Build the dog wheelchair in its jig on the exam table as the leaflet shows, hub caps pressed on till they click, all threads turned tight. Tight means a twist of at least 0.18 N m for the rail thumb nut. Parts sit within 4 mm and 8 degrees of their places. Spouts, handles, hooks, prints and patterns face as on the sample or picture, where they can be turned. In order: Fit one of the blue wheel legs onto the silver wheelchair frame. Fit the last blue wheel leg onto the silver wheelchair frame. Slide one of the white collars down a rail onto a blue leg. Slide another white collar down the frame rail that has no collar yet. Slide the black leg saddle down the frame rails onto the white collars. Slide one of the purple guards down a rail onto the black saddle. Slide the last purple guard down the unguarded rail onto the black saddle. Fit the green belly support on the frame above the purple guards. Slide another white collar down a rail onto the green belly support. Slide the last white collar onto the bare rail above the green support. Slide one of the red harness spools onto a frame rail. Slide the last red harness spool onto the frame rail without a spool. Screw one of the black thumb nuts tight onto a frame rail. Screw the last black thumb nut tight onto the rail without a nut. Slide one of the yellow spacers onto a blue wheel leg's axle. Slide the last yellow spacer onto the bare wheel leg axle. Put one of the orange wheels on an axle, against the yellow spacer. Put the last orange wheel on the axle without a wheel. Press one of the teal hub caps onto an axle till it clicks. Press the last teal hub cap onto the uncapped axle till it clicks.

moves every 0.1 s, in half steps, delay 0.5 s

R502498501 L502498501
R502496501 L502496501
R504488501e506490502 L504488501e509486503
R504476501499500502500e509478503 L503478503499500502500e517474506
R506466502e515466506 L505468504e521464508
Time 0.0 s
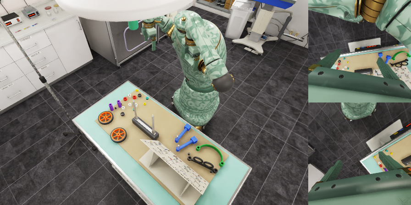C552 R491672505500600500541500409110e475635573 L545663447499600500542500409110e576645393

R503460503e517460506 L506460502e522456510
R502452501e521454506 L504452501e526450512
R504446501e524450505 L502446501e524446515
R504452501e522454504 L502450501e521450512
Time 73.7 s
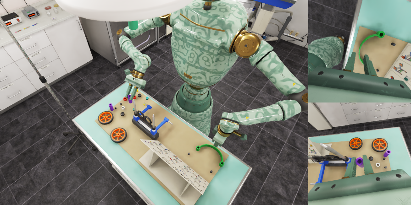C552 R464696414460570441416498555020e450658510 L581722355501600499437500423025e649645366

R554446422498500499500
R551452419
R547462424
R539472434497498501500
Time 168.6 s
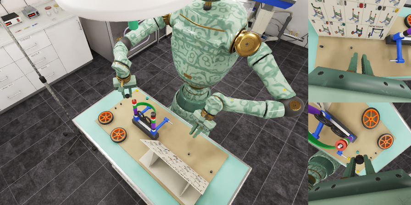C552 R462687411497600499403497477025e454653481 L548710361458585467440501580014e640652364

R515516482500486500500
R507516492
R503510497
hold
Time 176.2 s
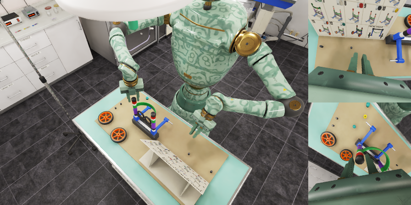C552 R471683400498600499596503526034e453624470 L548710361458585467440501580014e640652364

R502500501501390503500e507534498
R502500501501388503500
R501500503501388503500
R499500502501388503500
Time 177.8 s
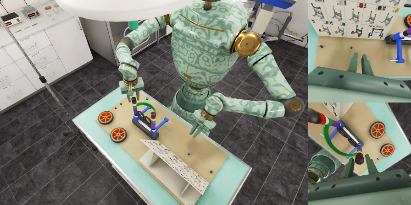C552 R471683400497600499408497461034e459647469 L548710361458585467440501580014e640652364

hold
R500500500500502500466
hold
hold
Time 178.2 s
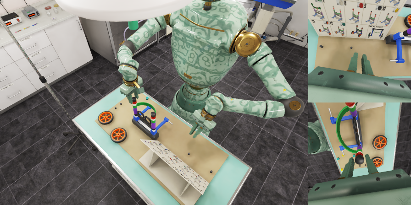C552 R471683400498600499438498422034e461651468 L548710361458585467440501580014e640652364

hold
hold
hold
R502498501498544499500
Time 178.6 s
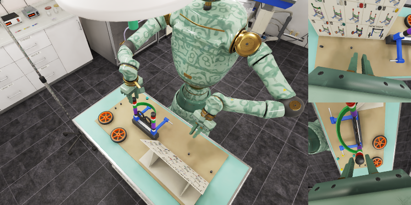C552 R472683400497600499438497422034e461651468 L548710361458585467440501580014e640652364

R502500501499590497500
R502500501499608497500
R502500501499610497500e487478506
R502500501497610497500
R502500501497610497500
R502500501497610497500
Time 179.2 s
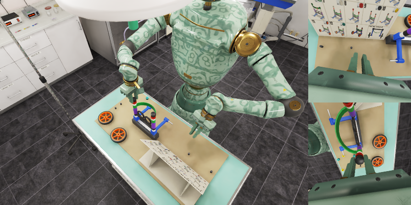C552 R472683400497600499429497430025e460650468 L548710361458585467440501580014e640652364

R503500499497610497500
R503500499497612497500
R503500499497610497500
R503500499496610499500e495482502
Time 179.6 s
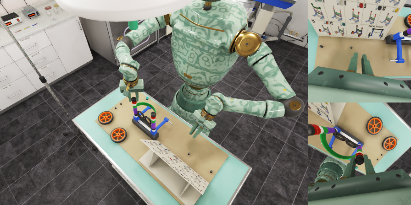C552 R472683400497600500400497503025e457644469 L548710361458585467440501580014e640652364

R503500499496610499500
R501500498496610499500
R501500498496610499500
R501500498496612499500
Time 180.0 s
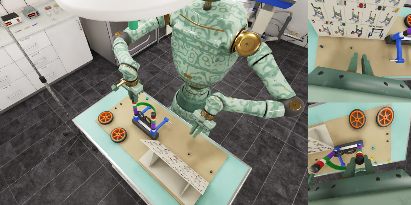C552 R471683400497600500434498575025e455638470 L548710361458585467440501580014e640652364

R501500498496610499500
R501500498496610499500
R501500498496610500500
R501500498496610500500
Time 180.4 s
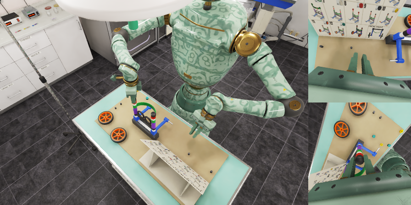C552 R471683400497600500508500600025e454633470 L548710361458585467440501580014e640652364

R501500498496610500500
R499500497496608500500
R499500497497610501500
R500500500498610499500
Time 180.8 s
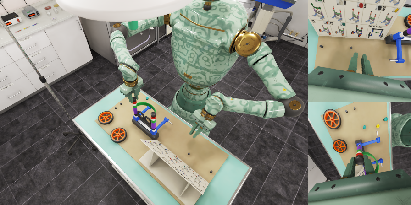C552 R471683400498600500578502562025e453627470 L548710361458585467440501580014e640652364

R500500500498610499500
R500500500498610499500
R500500500498610499500
R500500500498612499500
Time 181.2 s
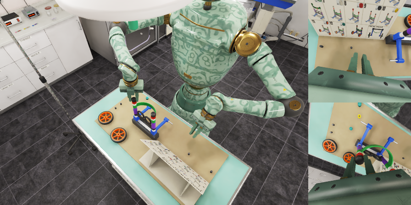C552 R471683400498600500599502486025e453621470 L548710361458585467440501580014e640652364

R502500501498610499500
R502500501498610499500
R502500501498604499500
R500500500498564499500
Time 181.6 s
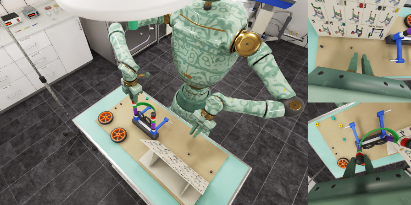C552 R471683400498600499558501419025e454615469 L548710361458585467440501580014e640652364

R500500500498524499500
R500500500500504500500
hold
hold
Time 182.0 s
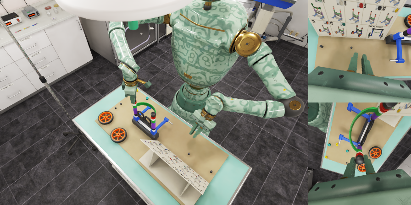C552 R471683401497600499480499402025e455609468 L548710361458585467440501580014e640652364

R500500500500500500510
R500500500500500500508
hold
hold
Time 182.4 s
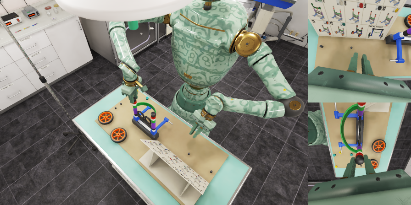C552 R471683401497600499453498412025e456606468 L548710361458585467440501580014e640652364

hold
hold
R500498500500454500500
R500498500501408503500
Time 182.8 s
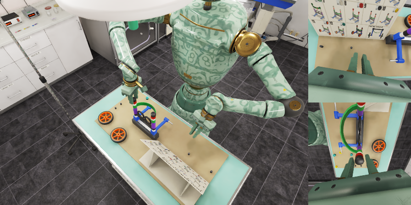C552 R471684401497600500452498412033e456606468 L548710361458585467440501580014e640652364

R499500502501390503500
R502500501501390503500
R502500501502390501500
R500500500503390503500
R500500500503388503500
R500500500501388503500
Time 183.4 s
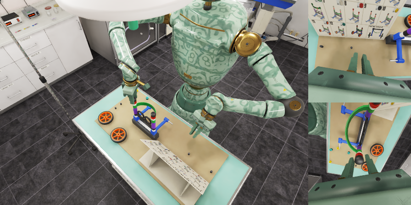C552 R471683400497600499483499401033e455609469 L548710361458585467440501580014e640652364

R500500500501390503500
R502500501501390503500
R502500501503390503500
R502500501503388503500
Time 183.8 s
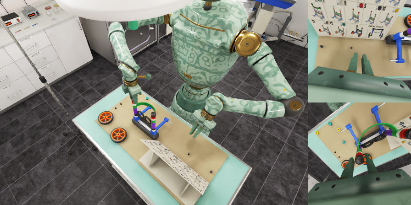C552 R471684400497600499560501420033e454616470 L548710361458585467440501580014e640652364

R502498501501388503500
R502498501501388503500
R502500501503390503500
R502500501503390503500
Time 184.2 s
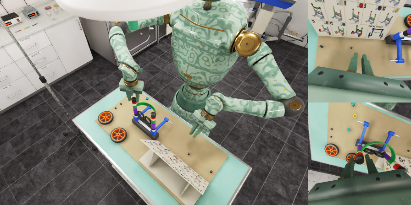C552 R471684400497600499599503489033e453622470 L548710361458585467440501580014e640652364

R502500501501390503500
R501500503502390501500
R501500503501388503500
R502500501501388503500e507532498
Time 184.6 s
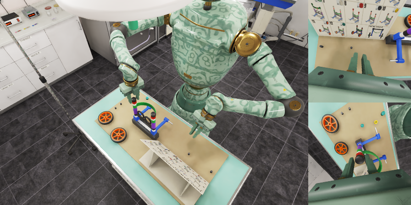C552 R471683400497600499575503566033e453628470 L548710361458585467440501580014e640652364

R502500501501388503500
R499498502501390503500
R499498502501390503500
R499500502503388503500
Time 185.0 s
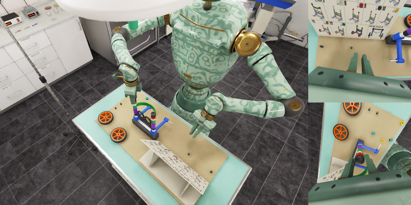C552 R472684400497600499504501600033e454633470 L548710361458585467440501580014e640652364

R499500502503390503500
R500500500501390503500e514532497
R502500501502388501500
R499500502502390501500
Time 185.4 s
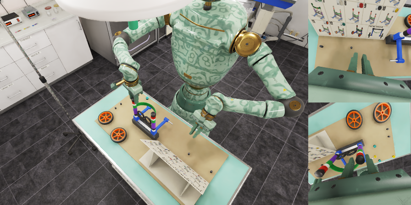C552 R472683400497600499430499571033e455639470 L548710361458585467440501580014e640652364

R499498502501390503500
R500498500501396503500e517528494
R500500500501434503500
R502500501500476500500
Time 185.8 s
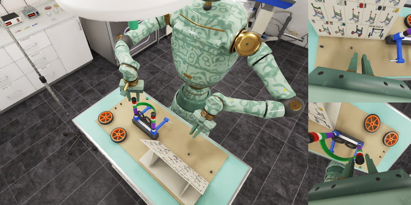C552 R472683400497600499400497497033e458645469 L548710361458585467440501580014e640652364

hold
hold
R499500502500500500467
hold
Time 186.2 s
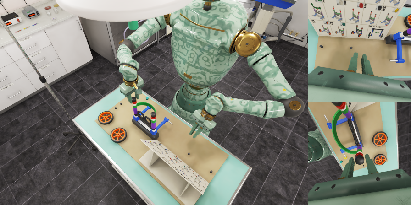C552 R472683400497600499432497427033e461650468 L548710361458585467440501580014e640652364

hold
hold
hold
hold
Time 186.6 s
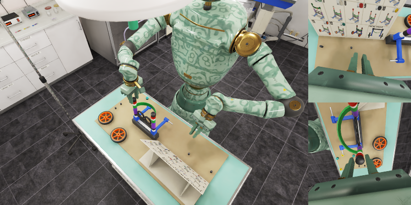C552 R472683400498600499440498420033e461652468 L548710361458585467440501580014e640652364

R502498501500546500500
R502500501498592499500
R502500501498610499500
R502500501498610499500
R502500501498612499500e489476502
R502500501499610497500
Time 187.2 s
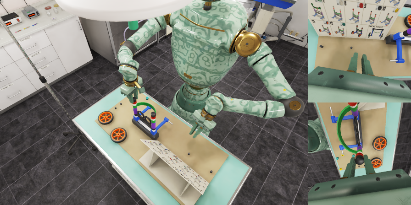C552 R472683400498600499438498422025e461652468 L548710361458585467440501580014e640652364

R503500499499612497500
R503500499499610497500
R503500499499610497500
R503500499499612497500
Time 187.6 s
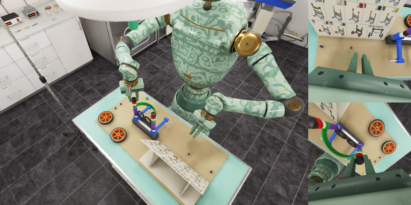C552 R472684400497600499401497490025e458646469 L548710361458585467440501580014e640652364

R503500499499612497500e496480500
R503500499499612497500
R503500499496610499500
R503500499496610499500
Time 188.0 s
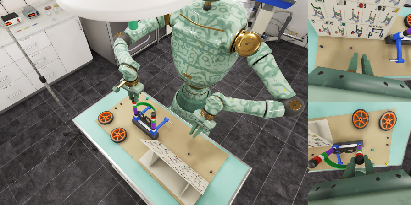C552 R472684400497600499425498566025e456640470 L548710361458585467440501580014e640652364

R501500498497610497500
R501500496497612497500
R501500498496612499500
R503500499496612499500
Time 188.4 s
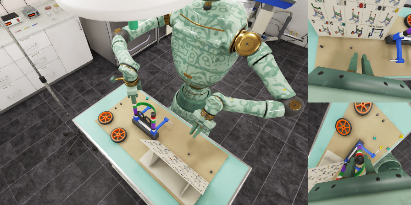C552 R471684400497600500497500600025e454635470 L548710361458585467440501580014e640652364

R501500498496610499500
R501500498496610499500
R501500498496612499500
R501500498496612499500
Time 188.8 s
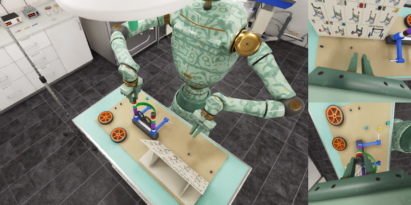C552 R471684400497600500571502571025e453629470 L548710361458585467440501580014e640652364

R501500498496610499500
R500500500496610499500
R500500500496610499500
R500500500498610499500
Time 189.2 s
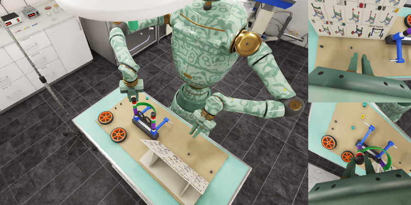C552 R471684400498600500600502497025e453623470 L548710361458585467440501580014e640652364

R500500500496612499500
R500500500496612499500
R500500500498614499500
R500500500498606499500
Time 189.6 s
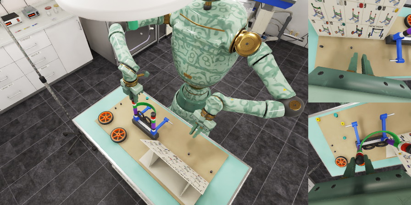C552 R471684401498600500567501425025e454617469 L548710361458585467440501580014e640652364

R502500501498568499500
hold
hold
R500500500
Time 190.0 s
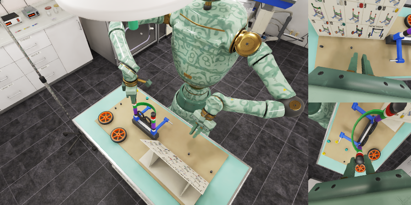C552 R471684401498600500492499400025e455611469 L548710361458585467440501580014e640652364

R500500500500504500510
hold
hold
hold
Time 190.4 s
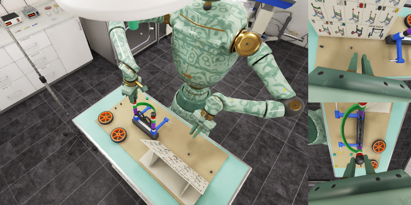C552 R471684401497600499454498411025e456607468 L548710361458585467440501580014e640652364

hold
hold
R500494500499454502500
R500492500501410503500
R500492500501390503500
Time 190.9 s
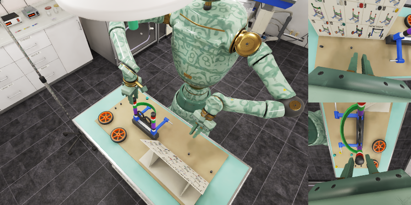C552 R471684401497600500453498412035e456607468 L548710361458585467440501580014e640652364

R500490500501390503500
R502490501504390501500
R502490501503390503500
R500490500501390503500
R500492500501392503500
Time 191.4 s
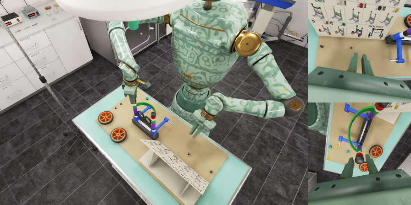C552 R471683401497600499492499400035e455609469 L548710361458585467440501580014e640652364

R502492501504392501500
R502490501503390503500
R502490501501390503500
R502492501501392503500
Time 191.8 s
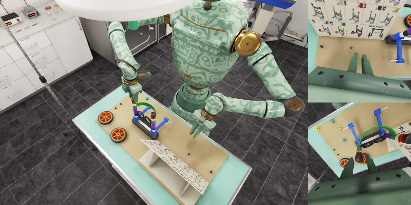C552 R471681400497600499568501426035e454614470 L548710361458585467440501580014e640652364

R500490500501392503500
R502490501503390503500
R502490501503390503500
R502492501502390501500
